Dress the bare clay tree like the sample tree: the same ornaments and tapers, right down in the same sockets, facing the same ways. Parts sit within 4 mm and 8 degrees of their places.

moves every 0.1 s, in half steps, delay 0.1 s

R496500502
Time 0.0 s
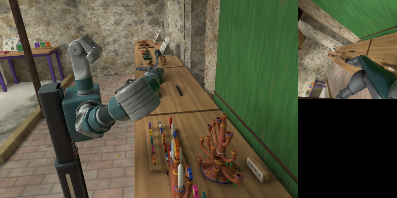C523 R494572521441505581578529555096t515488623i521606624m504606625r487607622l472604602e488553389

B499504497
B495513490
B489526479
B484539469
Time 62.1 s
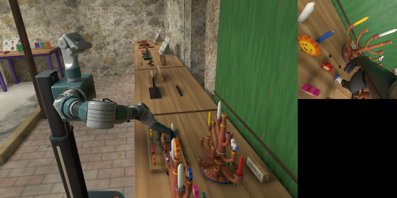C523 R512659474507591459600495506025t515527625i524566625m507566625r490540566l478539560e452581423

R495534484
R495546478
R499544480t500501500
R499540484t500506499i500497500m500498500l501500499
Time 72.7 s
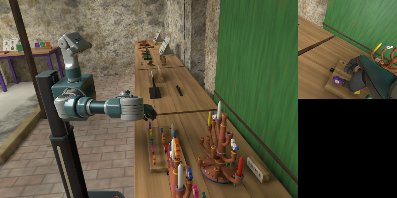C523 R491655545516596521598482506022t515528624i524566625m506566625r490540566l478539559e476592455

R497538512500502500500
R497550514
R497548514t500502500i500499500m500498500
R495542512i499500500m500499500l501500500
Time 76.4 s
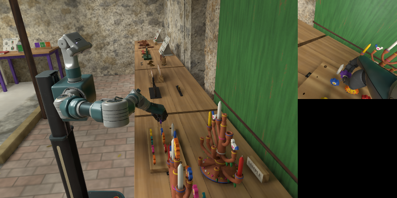C523 R509646522515597520598484505006t515537624i524559625m507557625r490542556l478542551e461585431

R558478416
R558478416498502502500
R560478416e462490469
R561478420498500500500e471488480
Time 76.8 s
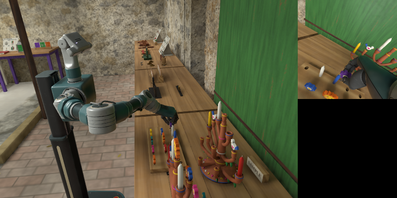C523 R521642504514597519599484505006t515537624i524559625m507557625r490542556l478542551e451584421

R565478424498500500500
R576482439
R589486456498502500500
R596494478
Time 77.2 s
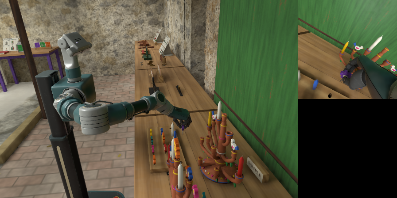C523 R536638488514597518599485505006t515537624i524559625m507557625r490542556l478542551e448582419

R592498496
R572504505
R546504507
R522504505
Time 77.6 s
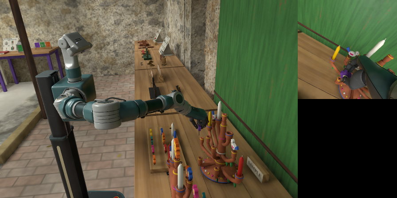C523 R555637485513598518599486505006t515537624i524559625m507557625r490542556l478542551e457583427

R508500503
hold
hold
R498500504
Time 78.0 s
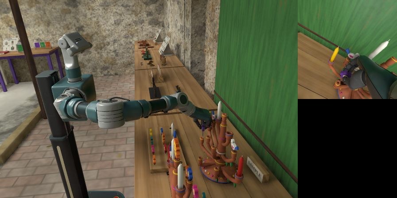C523 R558638485514597518599485505006t515537624i524559625m507557625r490542556l478542551e459584429

hold
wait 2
R498504504500492502500
R498510506500486504500
R498516506e506506504
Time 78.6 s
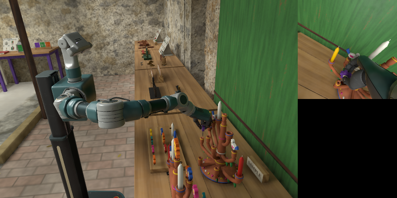C523 R558639485513598518599486507006t515537624i524559625m507557625r490542556l478542551e459584429

R498518506
R498518504
R498518502
R498512500
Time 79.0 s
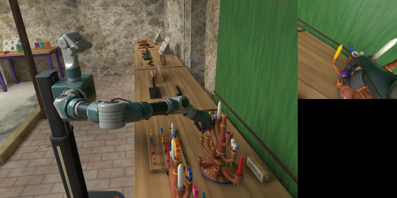C523 R558642486511598518599487511006t515537624i524559625m507557625r490542556l478542551e460585429

hold
hold
hold
R498504504
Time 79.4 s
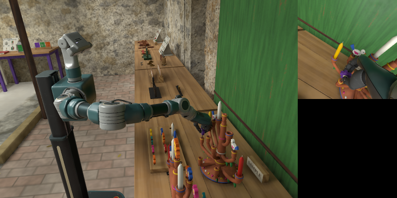C523 R558644486511598518599487511006t515537624i524559625m507557625r490542556l478542551e460586429

R498510504
R498514502
R498514502t500511497i499495498m499494498
Rt500504499i500498499m500498499
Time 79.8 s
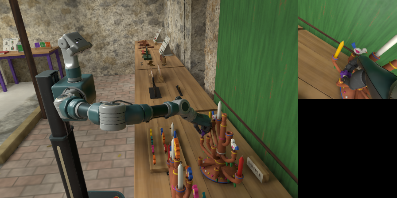C523 R558647486511598518599487511006t515537624i524559625m507557625r490542556l478542551e460587430

Rt500499500i500501500m500501500
Rt500499500i500502500
Rt500498500i500502500m500502500
Rt500498500i500503500m500502500
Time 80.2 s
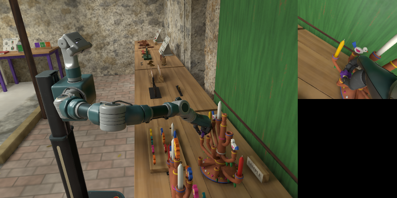C523 R558647486511598518599487511010t515535624i524560625m507559625r490542556l478542551e460587430

Rt500495500i500504501m500506500r500499501l500499501
Ri500502500r500497503
Ri500501500r500499506l501498505
Rr500499505l501499503
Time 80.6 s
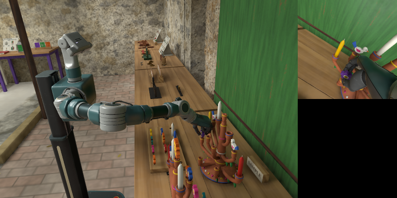C523 R558647486511598518599487511019t515530624i524564625m507564625r490540558l478541552e461587430

Rl501499506
Rr500500502
Rr500500502
Rr500500502l500500502
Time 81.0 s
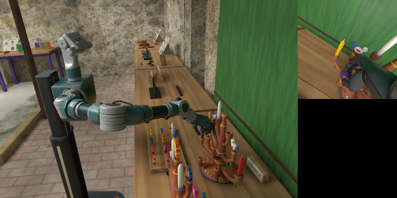C523 R558647486511598518599487511020t515529624i524564625m507565625r490540563l479539558e460587430

Rr500500502
R498496502r500500502
R498478498
R496458494
R490448493
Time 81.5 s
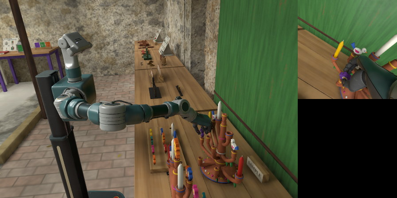C523 R558645485511598519599487511020t515529624i524564625m507565625r490540566l478539560e460587429

R480454499498500500500t500499500i500501500
R453476517492502497500
R424500535486502497500
R403518546484504497500e479480485
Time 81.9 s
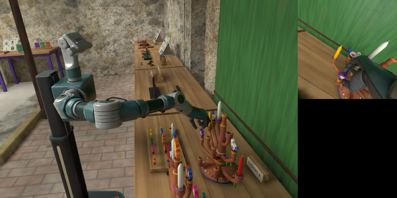C523 R552638486512598515599486510021t515529624i524565625m507565625r490540566l478539560e457583427

R397522547484504497500
R397522549482506499500
R397522549482506499500
R397522549482504499500
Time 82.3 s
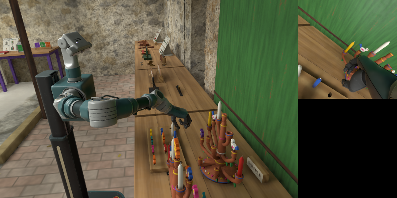C523 R531642495515599503599485508021t515528624i524565625m507565625r490540566l479539560e453579424

R397524549482504499500
R397524549482504499500e530488536
R397526549482504497500e539488549
R401530548482506497500e550494563
